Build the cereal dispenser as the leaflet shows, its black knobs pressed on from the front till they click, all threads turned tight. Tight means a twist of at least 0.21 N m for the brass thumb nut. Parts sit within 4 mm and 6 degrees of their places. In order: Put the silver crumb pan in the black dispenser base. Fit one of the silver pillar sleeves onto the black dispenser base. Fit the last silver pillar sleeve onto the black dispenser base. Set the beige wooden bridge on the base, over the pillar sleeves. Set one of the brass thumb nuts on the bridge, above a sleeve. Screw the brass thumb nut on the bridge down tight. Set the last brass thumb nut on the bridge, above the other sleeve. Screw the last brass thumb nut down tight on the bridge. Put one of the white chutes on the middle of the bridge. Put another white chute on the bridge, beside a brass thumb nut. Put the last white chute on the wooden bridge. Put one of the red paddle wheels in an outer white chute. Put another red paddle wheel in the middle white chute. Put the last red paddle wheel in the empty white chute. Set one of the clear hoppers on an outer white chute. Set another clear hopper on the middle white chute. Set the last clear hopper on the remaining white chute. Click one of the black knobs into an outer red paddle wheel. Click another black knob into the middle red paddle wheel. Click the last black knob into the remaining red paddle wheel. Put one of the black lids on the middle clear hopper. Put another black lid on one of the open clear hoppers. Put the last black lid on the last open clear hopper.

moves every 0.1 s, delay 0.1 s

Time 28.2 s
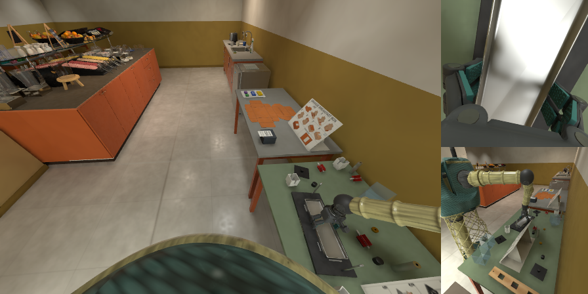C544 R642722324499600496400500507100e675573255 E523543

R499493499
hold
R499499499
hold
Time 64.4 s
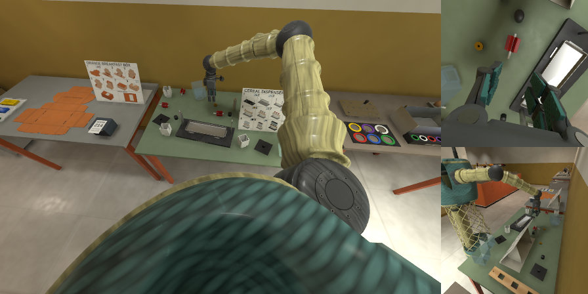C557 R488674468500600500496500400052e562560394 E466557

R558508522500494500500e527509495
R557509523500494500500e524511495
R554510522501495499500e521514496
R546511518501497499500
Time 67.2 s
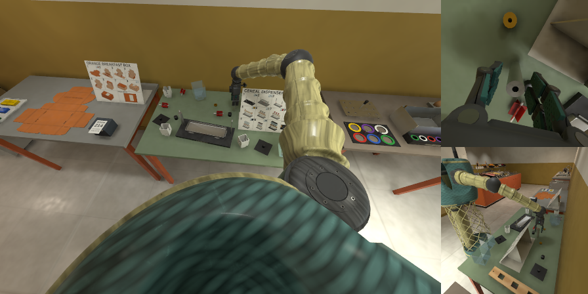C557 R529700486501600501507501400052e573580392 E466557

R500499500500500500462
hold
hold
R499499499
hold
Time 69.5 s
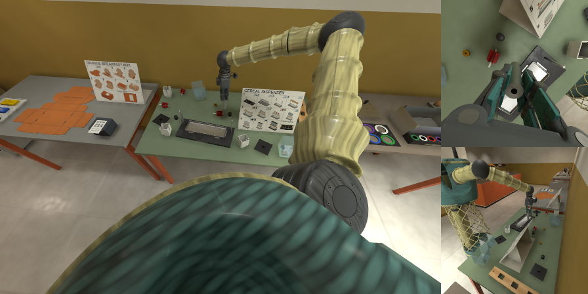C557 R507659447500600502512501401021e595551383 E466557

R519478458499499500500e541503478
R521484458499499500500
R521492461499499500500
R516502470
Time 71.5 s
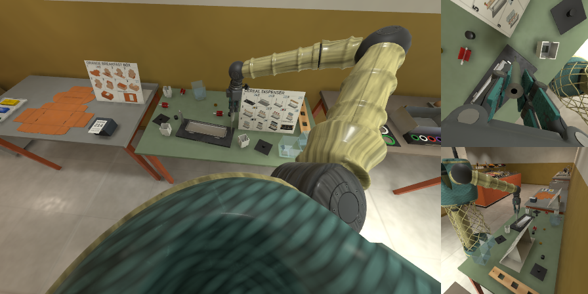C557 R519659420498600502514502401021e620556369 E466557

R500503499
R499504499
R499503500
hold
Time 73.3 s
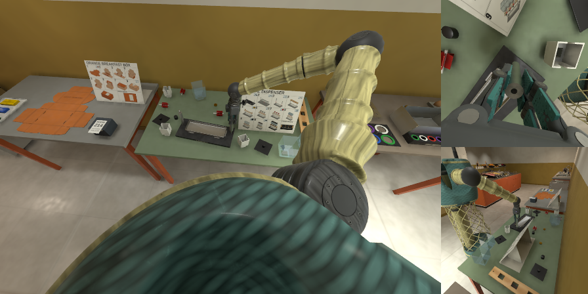C557 R519687420498600501514502401021e610561376 E466557

R499516499
R500511499
R500507500
R500504500
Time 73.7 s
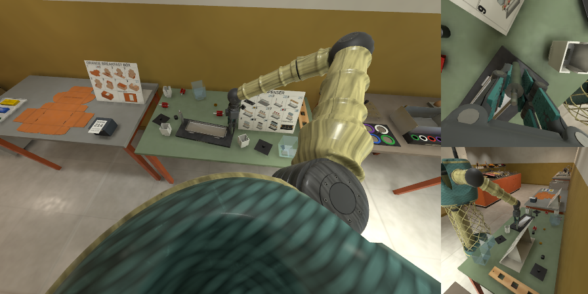C557 R519695420498600502514502401021e606563379 E466557

hold
hold
R500499499 B500500500
hold
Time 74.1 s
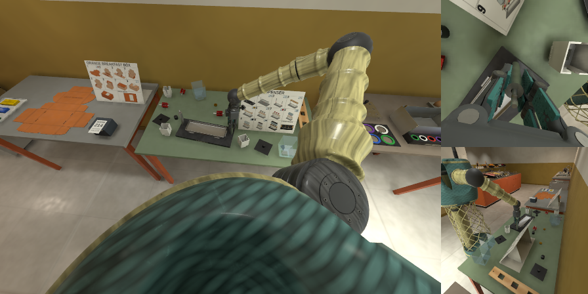C557 R519695420498600502514502401021e606563380 E466557

hold
R499499500
R499499500500500500524
hold
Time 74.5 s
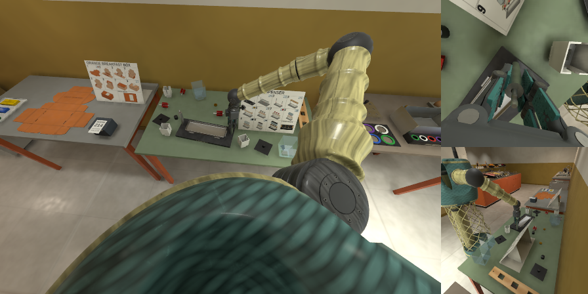C557 R519695420498600501514502401021e606563379 E466557

hold
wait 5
R500500499
hold
hold
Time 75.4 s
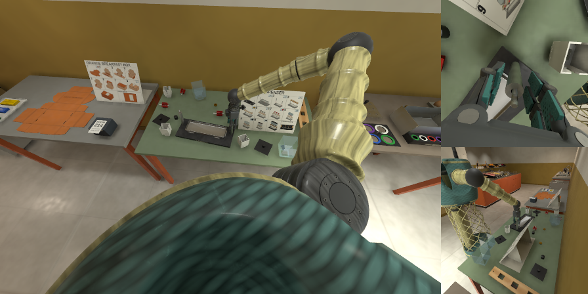C557 R519695420498600502514502401045e606563379 E466557

R500488499
R500476499
R500465499
R499459499e518492488
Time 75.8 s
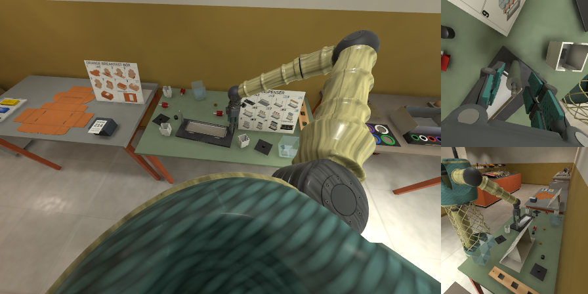C557 R520688420498600502514502401045e608561378 E466557

R499454499e519494487
R500455499
R499460500
R499467500
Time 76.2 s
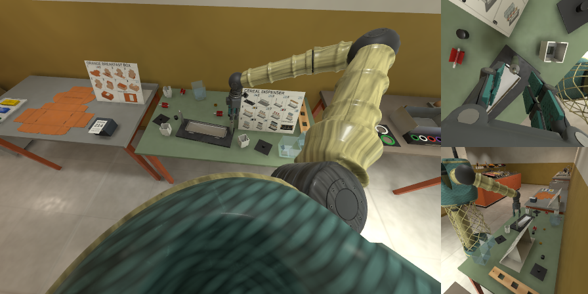C557 R520669420498600502514502401045e616558372 E466557

R499481499
hold
R500500500
hold
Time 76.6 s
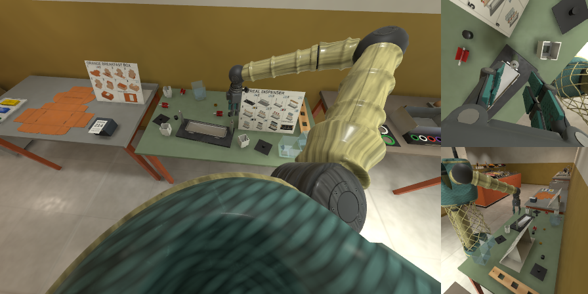C557 R520662420498600502514502401045e619556370 E466557

B501500499
B506500492
B515500479
R500500501 B525499463
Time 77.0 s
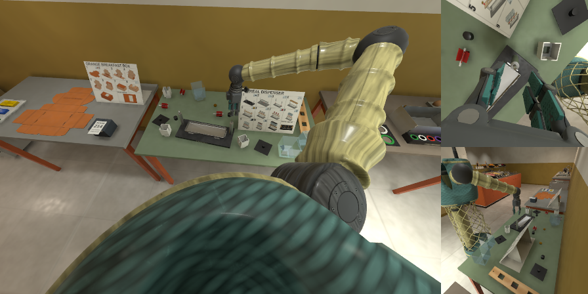C557 R519662420498600502514502401045e618556371 E466557

B534498447
R502501501 B542497436
B548496429
R500500500 B552496424
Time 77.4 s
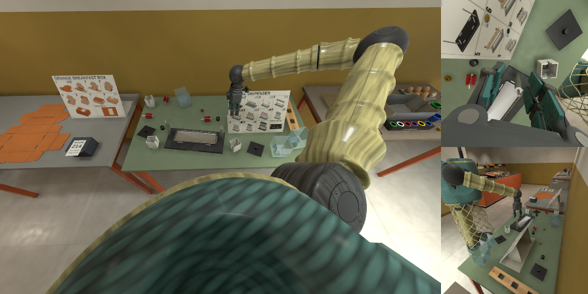C557 R520662420498600502514502401045e616556371 E466557

B553495425
B552495426
B549496432
B544496441
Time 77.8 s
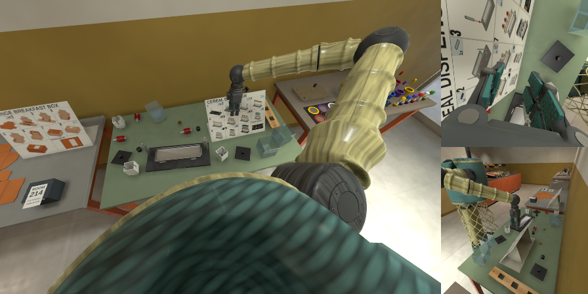C557 R520663420498600501514502401045e617556370 E466557

B537497451
B528498465
R498498498 B517498479
B507498490
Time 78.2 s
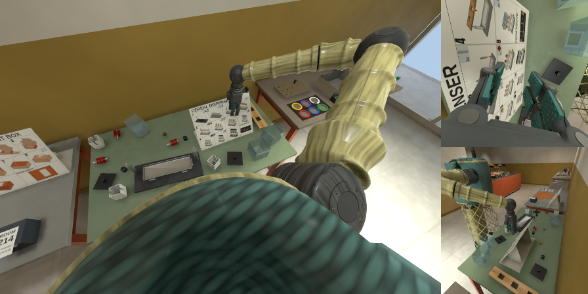C557 R520663420498600501514502401045e619556369 E466557

R498498498 B501498487
B499498472
R502499499 B499498460
B500498461
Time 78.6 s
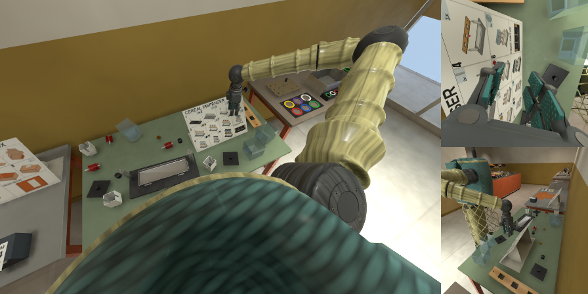C557 R520662420498600502514502401045e617556372 E466557

R501500499 B500498473
hold
R494499499
R494498498500500499500
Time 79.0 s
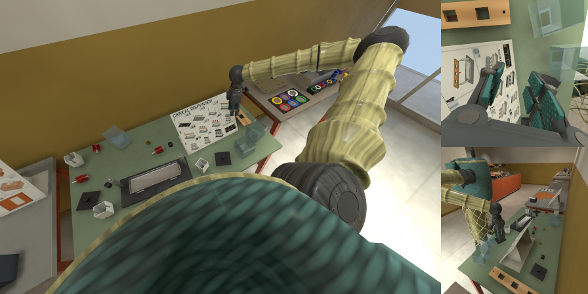C558 R518663419497600501514502401045e617556368 E466557

hold
hold
hold
hold
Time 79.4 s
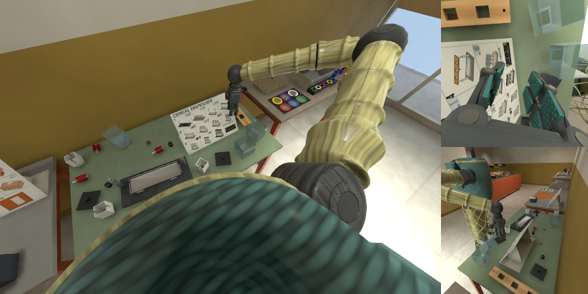C557 R517662419498600501514502401045e616555370 E466557

hold
hold
hold
R509501509500501500540 B500500500
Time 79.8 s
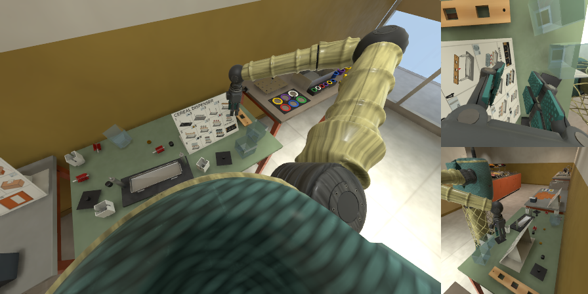C557 R520662420498600501514502401045e619556370 E466557

R516501517500504500540
R524502525500508500540
R531502533500513500539
R534504542500518499500e504506498
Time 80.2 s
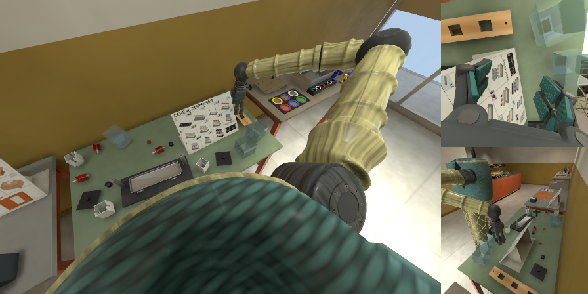C557 R528663429498600501505501400092e621557369 E466557

R533506547500521499500
R527506552500523499500
R519505554500524499500
R505504555501525499500
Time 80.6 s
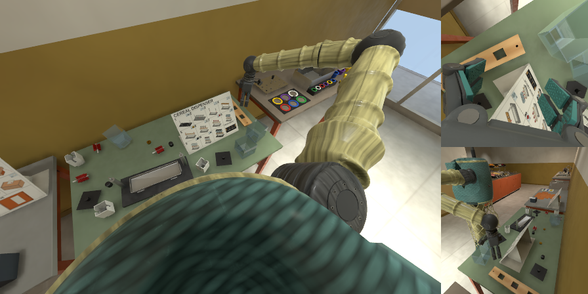C557 R541666450499600500472500404100e618558370 E466557

R492505554501526499500e456500527
R481511551501526499500
R476520545501525499500
R477533536501523499500
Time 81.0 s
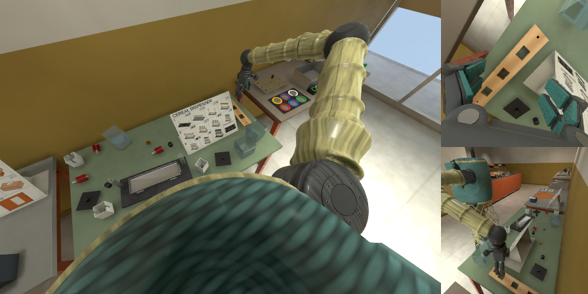C558 R537671472499600499438499422100e597557380 E466557

R482545526501522499500e452533521
R487552516501520499500e461539515
R492553509501517499500e468540511
R496548504501512500500e476537507
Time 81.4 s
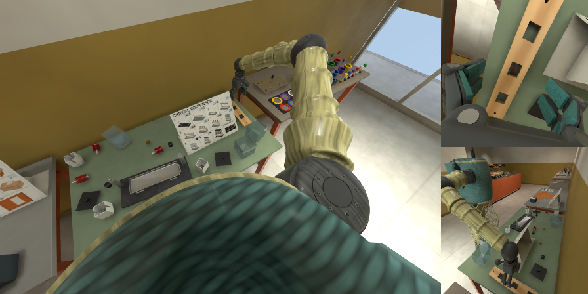C558 R532690484500600499416500446100e576568390 E466557

R498539502501507500500e484531503
R501523501501503500500
hold
hold
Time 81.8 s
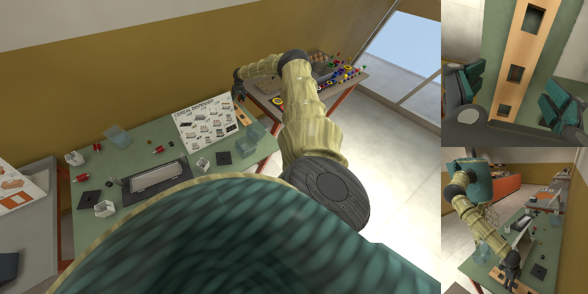C557 R533704487501600499411501454100e570580393 E466557

hold
hold
hold
R498498497
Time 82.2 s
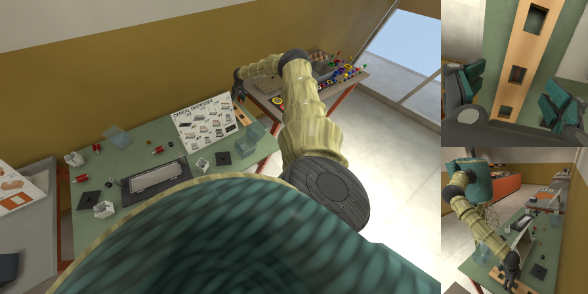C557 R532704486500600500411500454100e569580392 E466557

R497498497
hold
hold
hold
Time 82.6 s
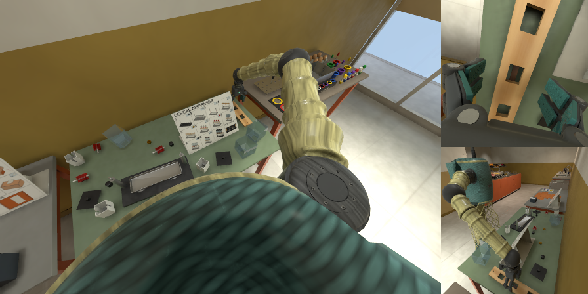C557 R533703486501600500411501454100e571580393 E466557

hold
R496512502
R493526503
R494532503
